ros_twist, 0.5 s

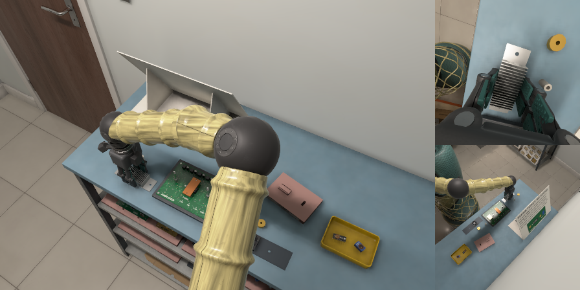R 687 120 24, 0 -1 -100, 95 -30 0, 45. Base. Camera 129 -306 997, 59 15 -79, 22 -98 -3

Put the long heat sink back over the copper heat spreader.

twist: {linear: {x: 0.000, y: -0.006, z: 0.052}, angular: {x: 0.00, y: 0.00, z: 0.00}}
gripper: {position: 0.038}
cmd_vel: {linear: {x: 0.000, y: 0.000}, angular: {z: 0.000}}
